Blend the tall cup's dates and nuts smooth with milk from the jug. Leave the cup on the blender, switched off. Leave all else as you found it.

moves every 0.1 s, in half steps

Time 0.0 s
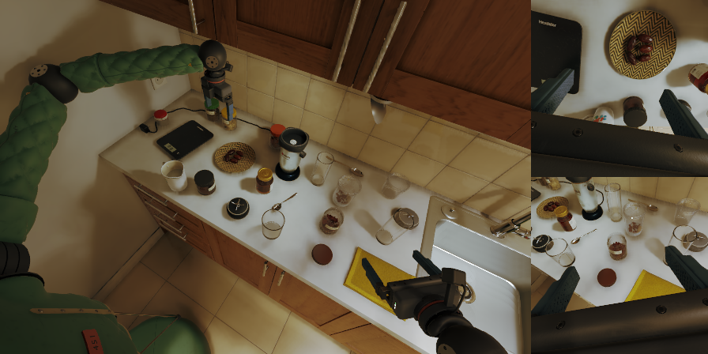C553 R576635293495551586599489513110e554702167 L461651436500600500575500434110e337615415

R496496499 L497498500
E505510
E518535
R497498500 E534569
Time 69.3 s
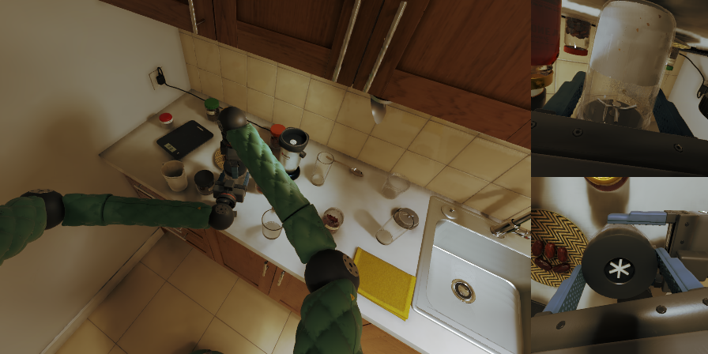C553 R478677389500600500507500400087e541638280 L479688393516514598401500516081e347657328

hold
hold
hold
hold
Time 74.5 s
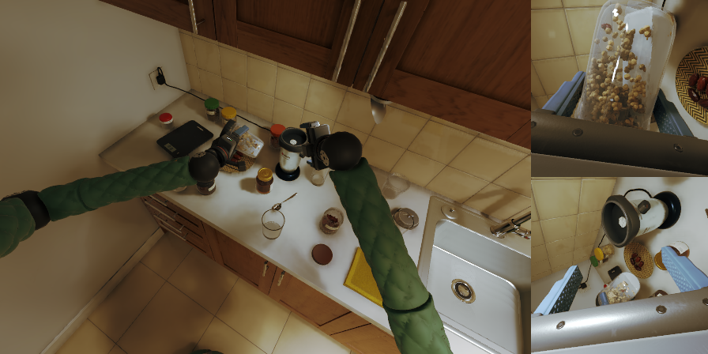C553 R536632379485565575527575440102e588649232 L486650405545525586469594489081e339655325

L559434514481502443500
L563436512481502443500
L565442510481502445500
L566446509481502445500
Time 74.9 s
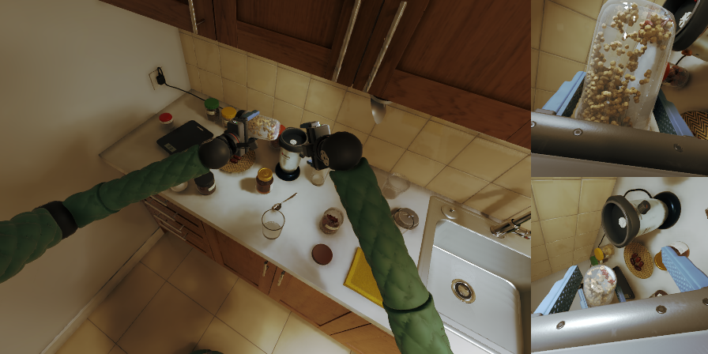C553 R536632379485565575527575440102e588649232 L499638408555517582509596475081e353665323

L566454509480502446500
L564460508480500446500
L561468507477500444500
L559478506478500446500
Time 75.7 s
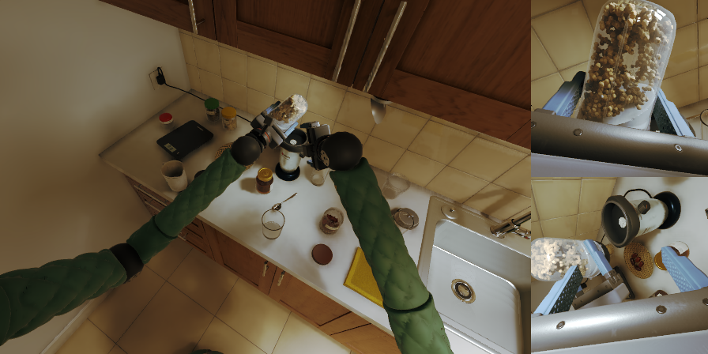C553 R536632379485565575527575440102e588649232 L524630413560496580571547448081e399688301

L548508505476498447500
L546512504478498446500
L539518504482500451500
L532520502483500457500
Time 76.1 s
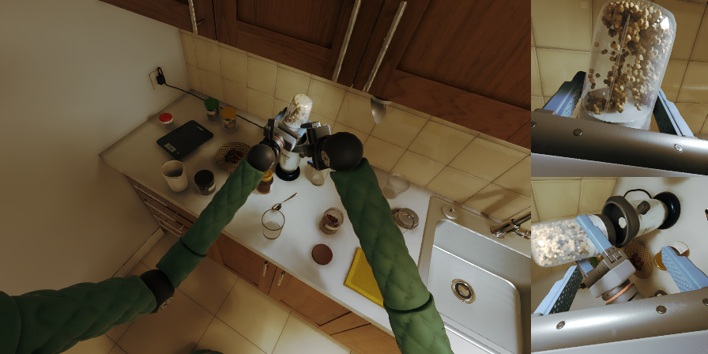C553 R537632379485565575527575440102e588649232 L534634415557487581582509444081e425693284

L517516501489500474500
L506510498
L497502499499500498500
L496498499
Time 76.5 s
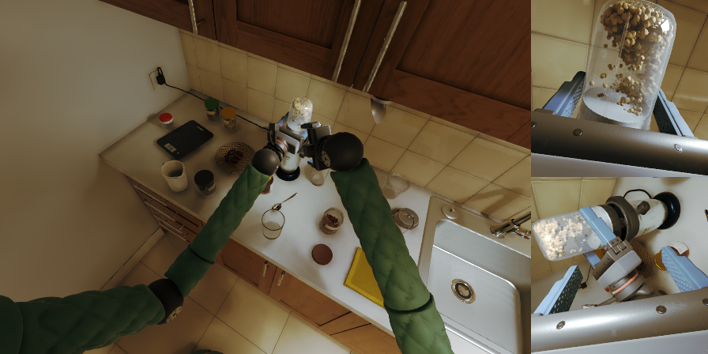C553 R536632379485565575527575440102e588649232 L536637415556485582583500444081e432693277

hold
hold
hold
hold
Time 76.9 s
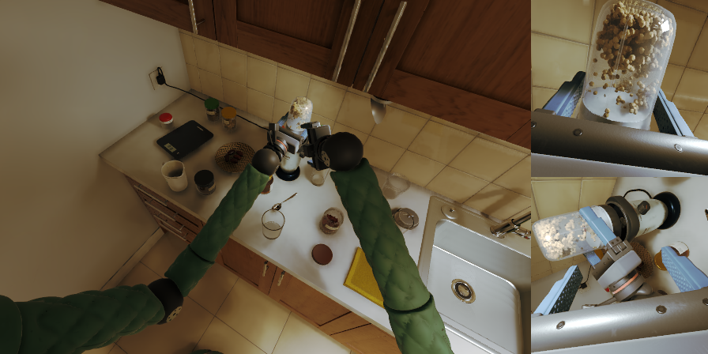C553 R537632379485565575527575440102e588649232 L536637415556485582583500444081e432693277

L496494499
L494492500
hold
hold
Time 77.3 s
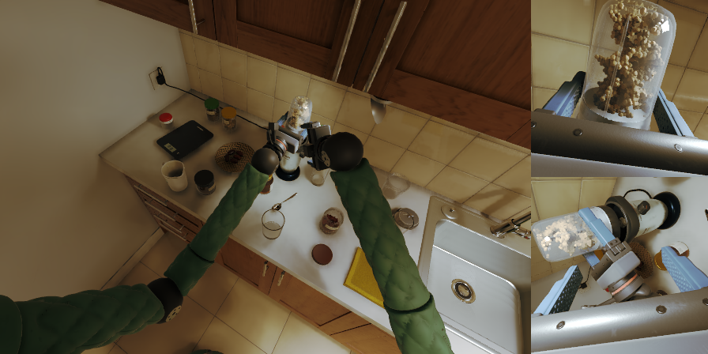C553 R536632379485565575527575440102e588649232 L535637415556485582583500444081e432693278

hold
hold
hold
hold
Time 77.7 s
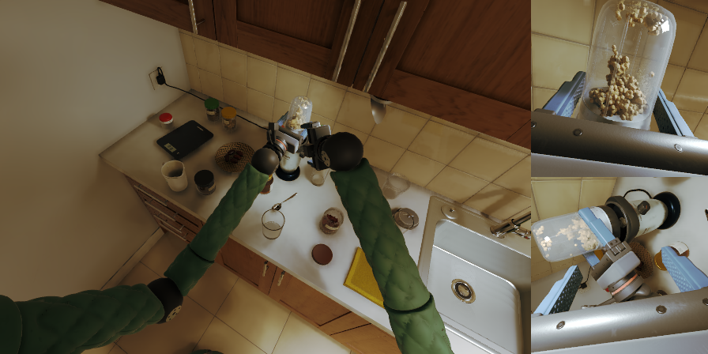C553 R537632379485565575527575440102e588649232 L535637415556485582583500444081e432693278

hold
hold
hold
hold
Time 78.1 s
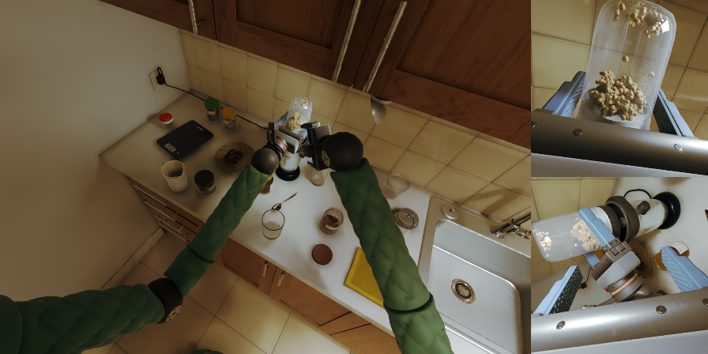C553 R536632379485565575527575440102e588649232 L535637415556485582583500444081e432693278

hold
hold
hold
hold
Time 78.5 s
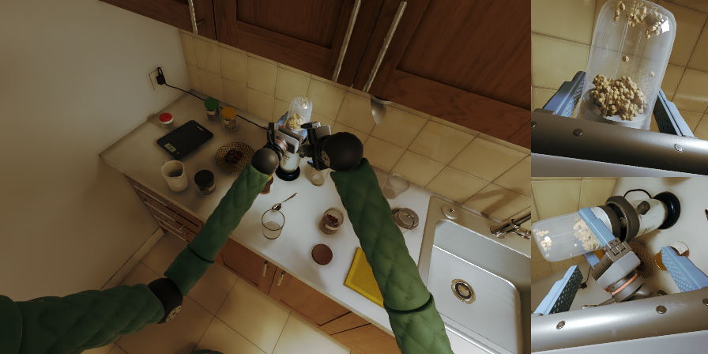C553 R537632379485565575527575440102e588649232 L535637415556485582583500444081e432693278

hold
hold
hold
hold
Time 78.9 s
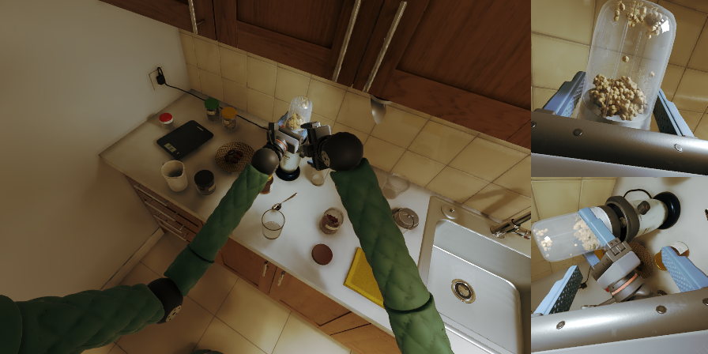C553 R536632379485565575527575440102e588649232 L535637415556485582583500444081e432693278

hold
hold
hold
hold
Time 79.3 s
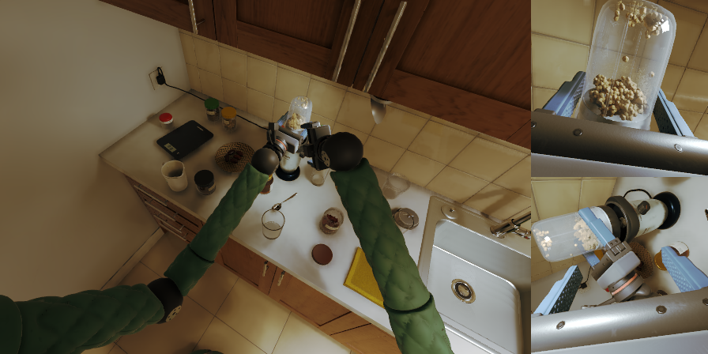C553 R536632379485565575527575440102e588649232 L535637415556485582583500444081e432693278

hold
hold
hold
hold
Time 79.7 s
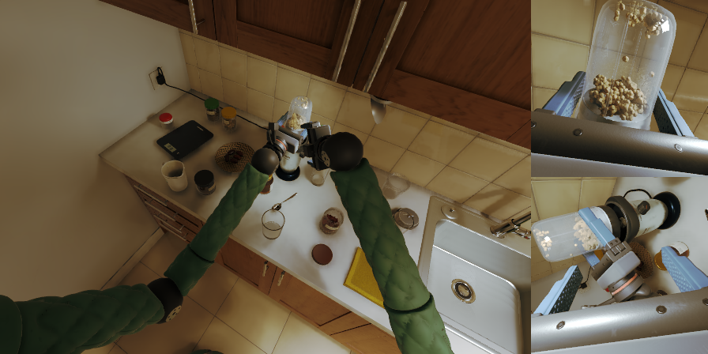C553 R536632379485565575527575440102e588649232 L535637415556485582583500444081e432693278

hold
hold
hold
hold
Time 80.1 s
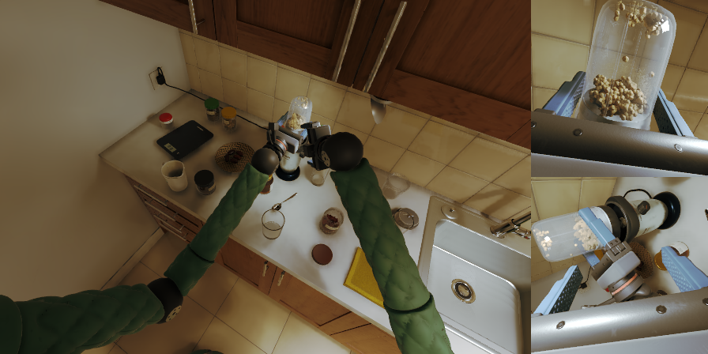C553 R537632379485565575527575440102e588649232 L535637415556485582583500444081e432693278

hold
hold
hold
hold
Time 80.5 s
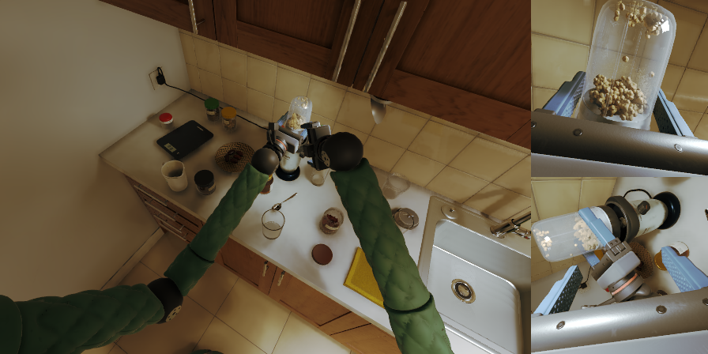C553 R536632379485565575527575440102e588649232 L535637415556485582583500444081e432693278

hold
hold
hold
hold
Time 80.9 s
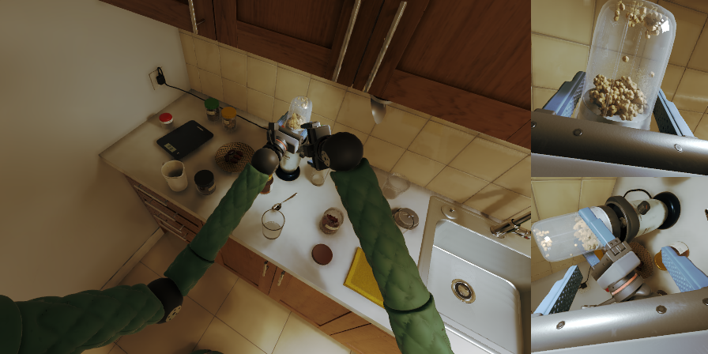C553 R537632379485565575527575440102e588649232 L535637415556485582583500444081e432693278

hold
hold
hold
hold
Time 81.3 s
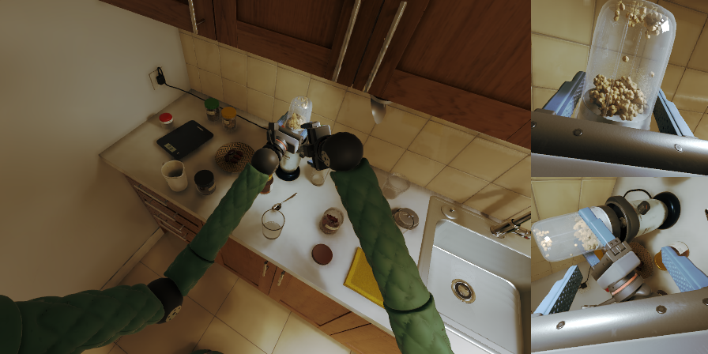C553 R537632379485565575527575440102e588649232 L535637415556485582583500444081e432693278

hold
hold
hold
hold
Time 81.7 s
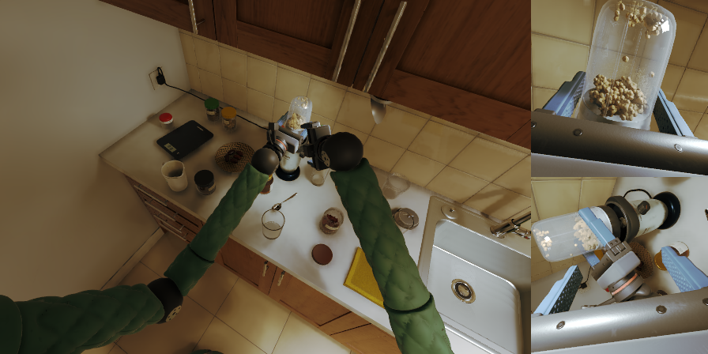C553 R536632379485565575527575440102e588649232 L535637415556485582583500444081e432693278

hold
hold
hold
hold
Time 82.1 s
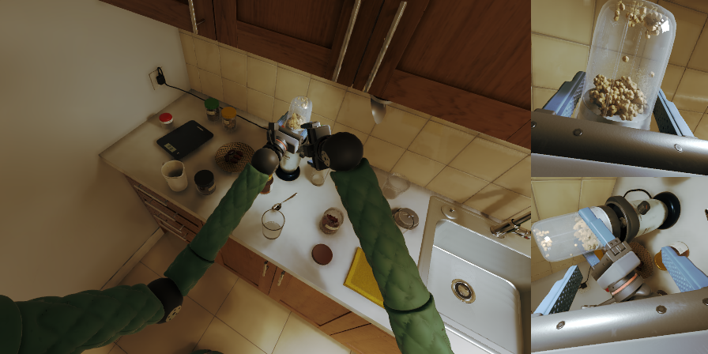C553 R536632379485565575527575440102e588649232 L535637415556485582583500444081e432693278

hold
hold
hold
hold
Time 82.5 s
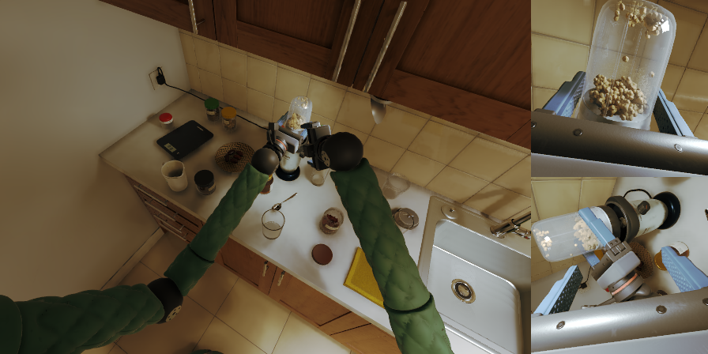C553 R536632379485565575527575440102e588649232 L535637415556485582583500444081e432693278

hold
hold
hold
hold
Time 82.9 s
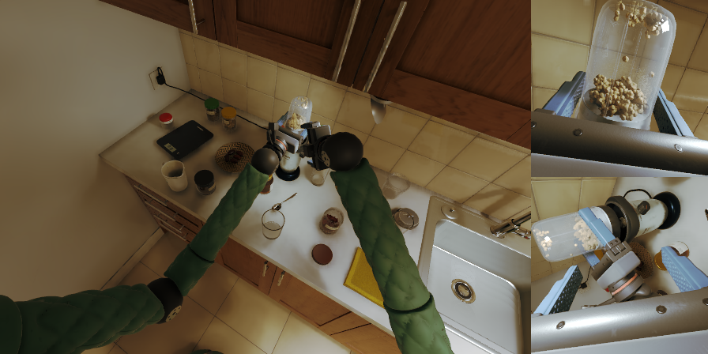C553 R536632379485565575527575440102e588649232 L535637415556485582583500444081e432693278

hold
hold
hold
hold
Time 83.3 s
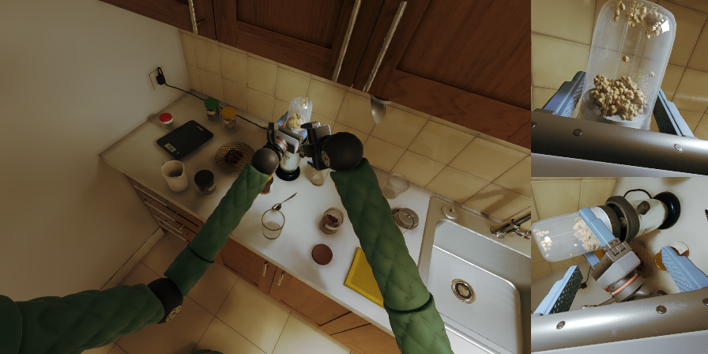C553 R536632379485565575527575440102e588649232 L535637415556485582583500444081e432693278

hold
hold
hold
hold
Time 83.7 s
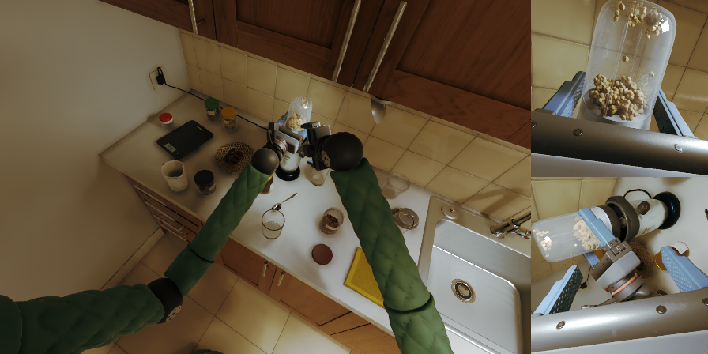C553 R537632379485565575527575440102e588649232 L535637415556485582583500444081e432693278

hold
hold
hold
hold
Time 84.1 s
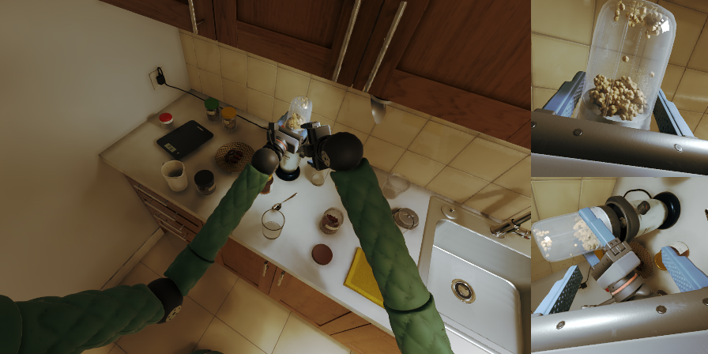C553 R536632379485565575527575440102e588649232 L535637415556485582583500444081e432693278

hold
hold
hold
hold
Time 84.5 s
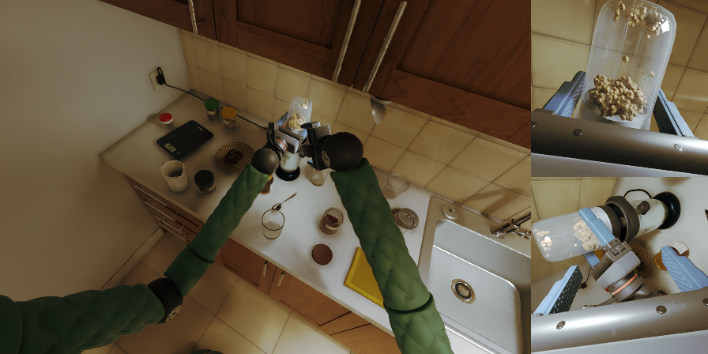C553 R536632379485565575527575440102e588649232 L535637415556485582583500444081e432693278

hold
hold
hold
hold
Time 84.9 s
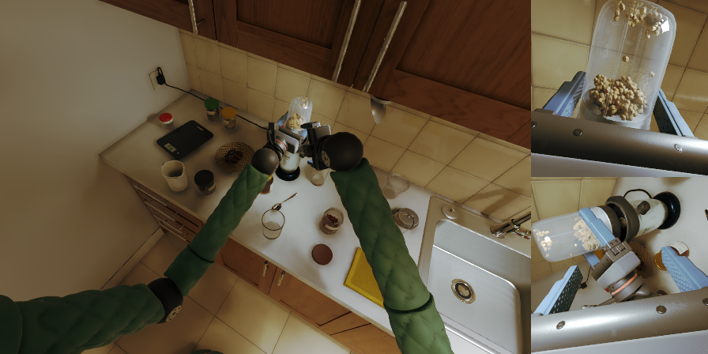C553 R536632379485565575527575440102e588649232 L535637415556485582583500444081e432693278

hold
hold
hold
hold
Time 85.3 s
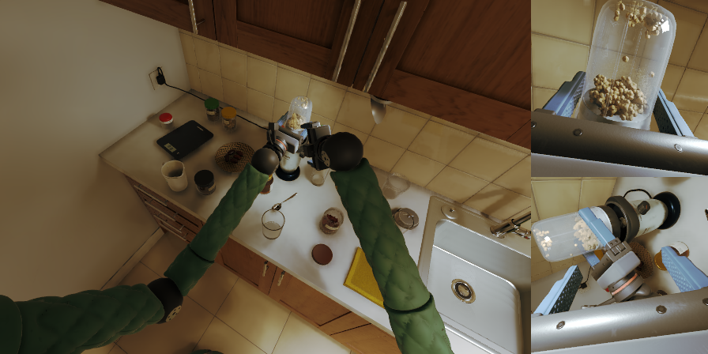C553 R537632379485565575527575440102e588649232 L535637415556485582583500444081e432693278

hold
hold
hold
hold
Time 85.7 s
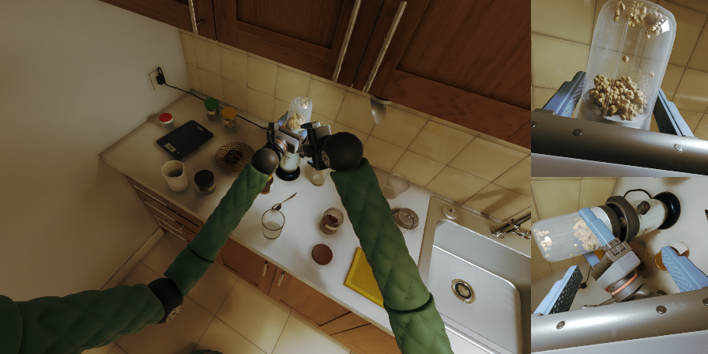C553 R536632379485565575527575440102e588649232 L535637415556485582583500444081e432693278

hold
hold
hold
hold
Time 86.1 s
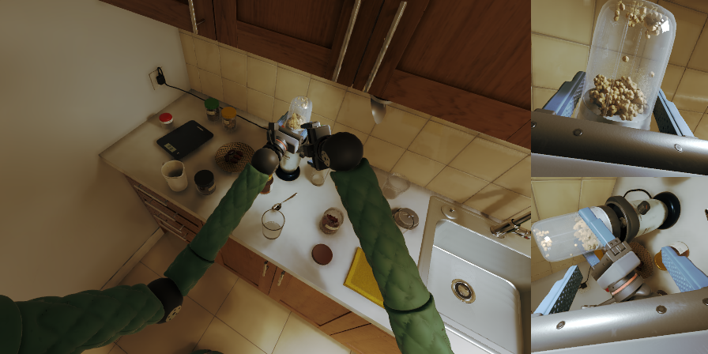C553 R536632379485565575527575440102e588649232 L535637415556485582583500444081e432693278

hold
hold
hold
hold
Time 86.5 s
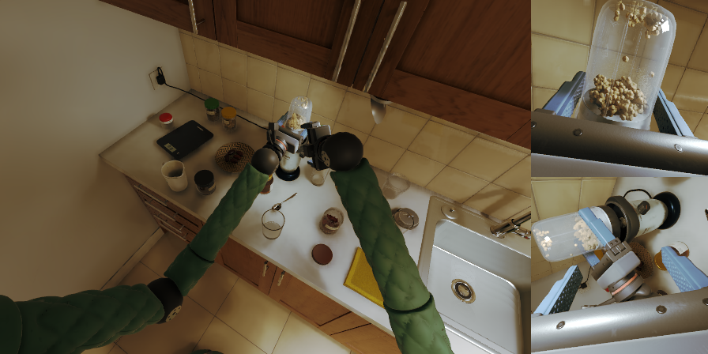C553 R536632379485565575527575440102e588649232 L535637415556485582583500444081e432693278

hold
hold
hold
hold
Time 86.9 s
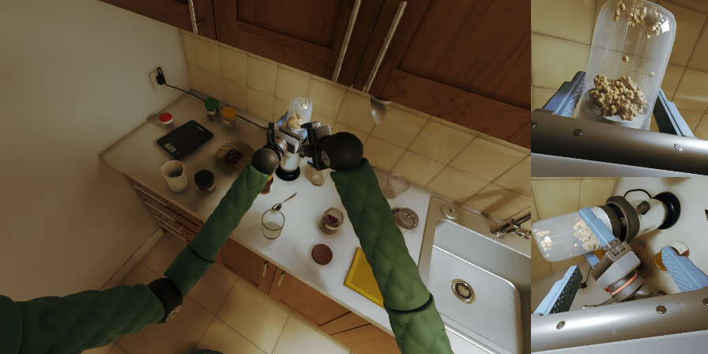C553 R536632379485565575527575440102e588649232 L535637415556485582583500444081e432693278

hold
hold
hold
hold
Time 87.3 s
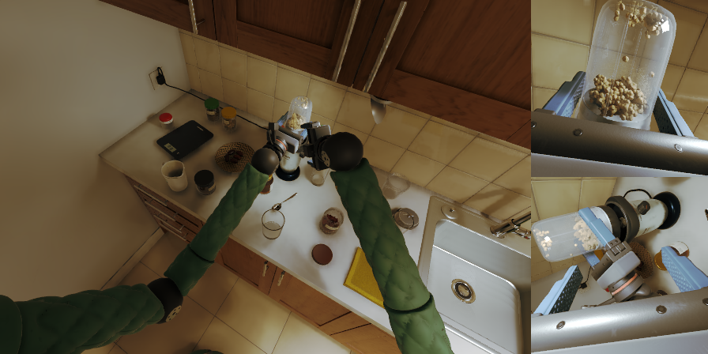C553 R536632379485565575527575440102e588649232 L535637415556485582583500444081e432693278

hold
hold
hold
hold
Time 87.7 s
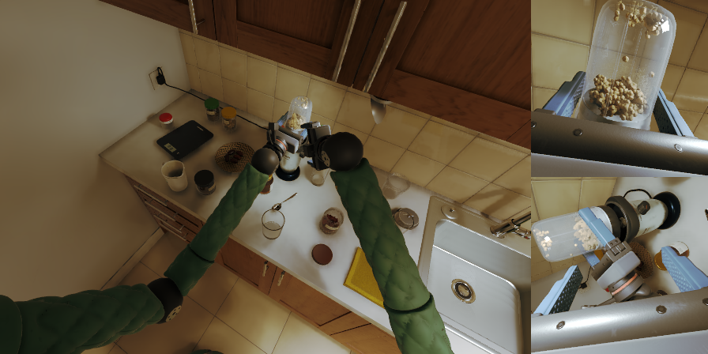C553 R536632379485565575527575440102e588649232 L535637415556485582583500444081e432693278

hold
hold
hold
hold
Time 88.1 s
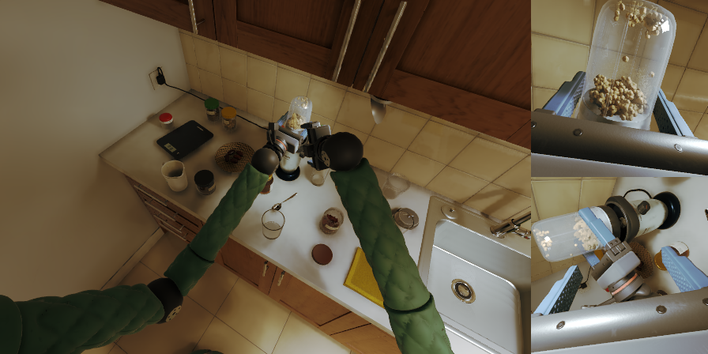C553 R536632379485565575527575440102e588649232 L535637415556485582583500444081e432693278

hold
hold
hold
hold
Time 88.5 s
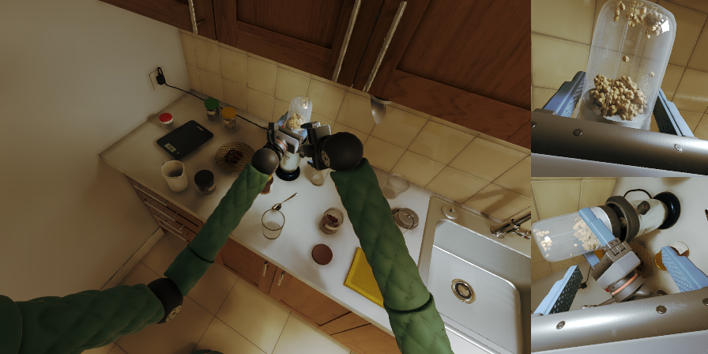C553 R536632379485565575527575440102e588649232 L535637415556485582583500444081e432693278

hold
hold
hold
hold
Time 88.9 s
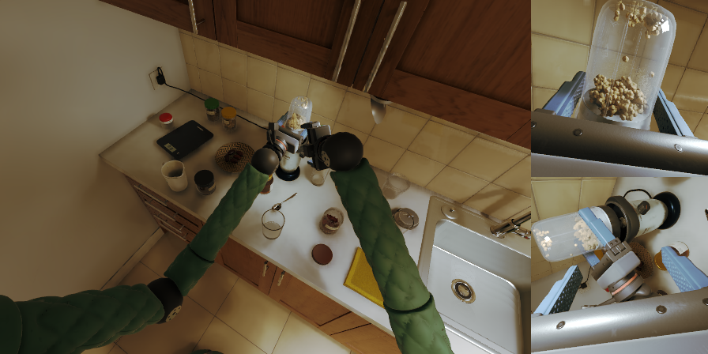C553 R536632379485565575527575440102e588649232 L535637415556485582583500444081e432693278

hold
hold
hold
hold
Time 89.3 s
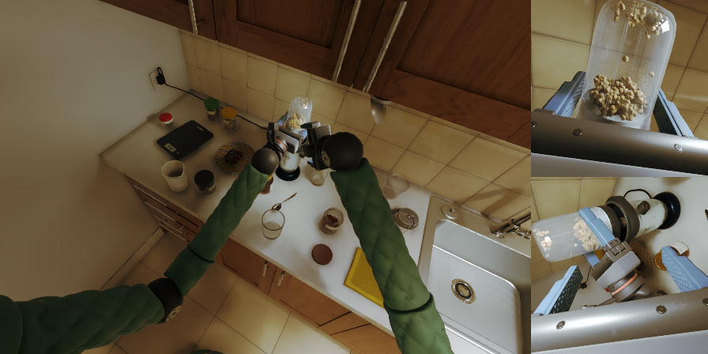C553 R536632379485565575527575440102e588649232 L535637415556485582583500444081e432693278

hold
hold
hold
hold
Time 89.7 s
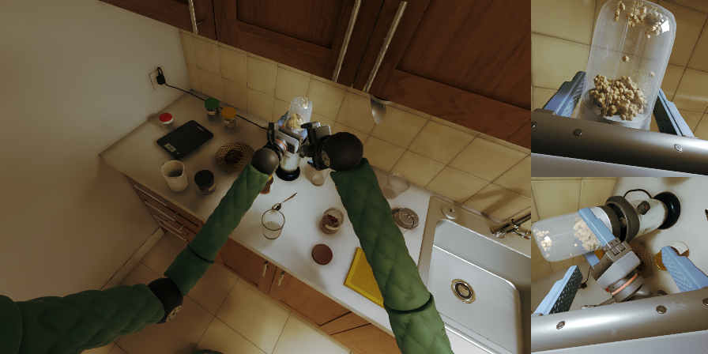C553 R537632379485565575527575440102e588649232 L535637415556485582583500444081e432693278

hold
hold
hold
hold
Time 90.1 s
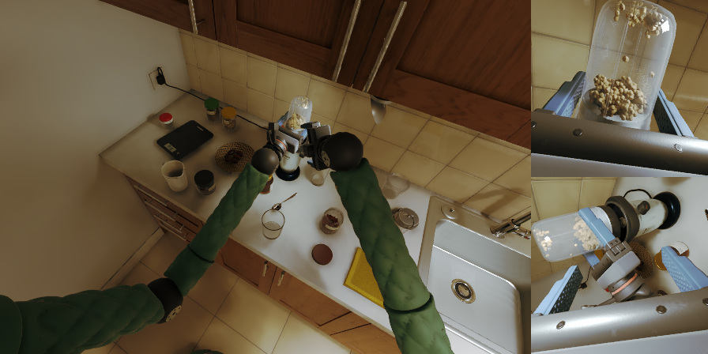C553 R536632379485565575527575440102e588649232 L535637415556485582583500444081e432693278

hold
hold
hold
hold
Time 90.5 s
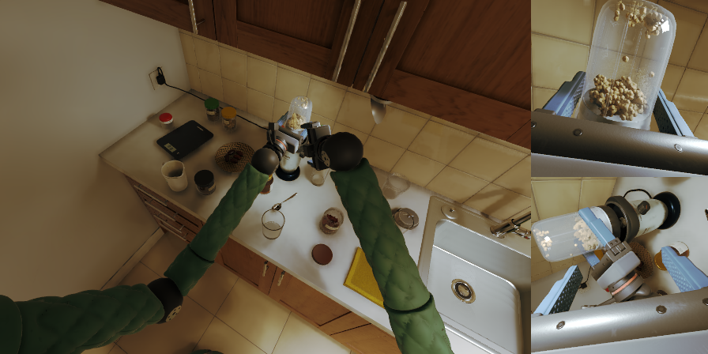C553 R536632379485565575527575440102e588649232 L535637415556485582583500444081e432693278

hold
hold
hold
hold
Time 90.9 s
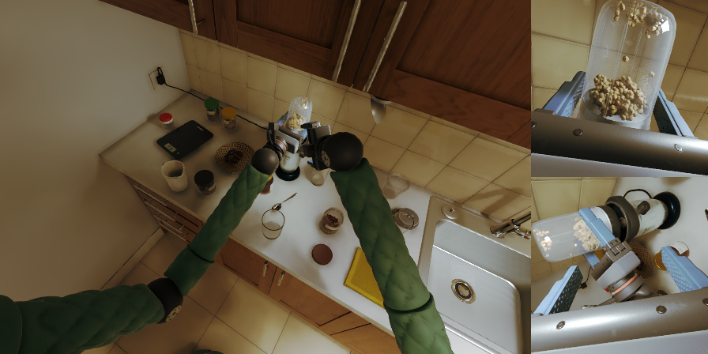C553 R536632379485565575527575440102e588649232 L535637415556485582583500444081e432693278

hold
hold
hold
hold
